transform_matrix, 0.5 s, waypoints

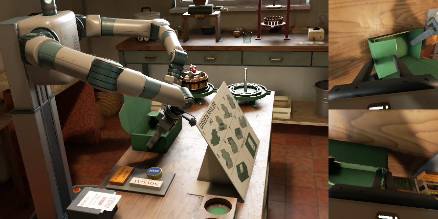R 509 -260 38, -57 12 -81, -20 -98 0, 9. L 547 -46 85, -24 -40 -88, -18 -88 45, 69. Base. Camera 784 -1560 747, -15 91 -39, 99 13 -7
right matrix: 0.794 -0.199 -0.574 0.509 -0.162 -0.980 0.115 -0.260 -0.586 0.002 -0.811 0.038; gripper: 0.009
left matrix: 0.955 -0.178 -0.237 0.547 -0.263 -0.877 -0.401 -0.046 -0.137 0.445 -0.885 0.085; gripper: 0.069
base: 0.000 0.000 0.000

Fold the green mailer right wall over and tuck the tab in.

right matrix: 0.793 -0.199 -0.576 0.509 -0.162 -0.980 0.116 -0.261 -0.587 0.001 -0.809 0.037; gripper: 0.000
left matrix: 0.856 -0.196 -0.479 0.552 -0.182 -0.980 0.075 -0.050 -0.484 0.023 -0.875 0.038; gripper: 0.043
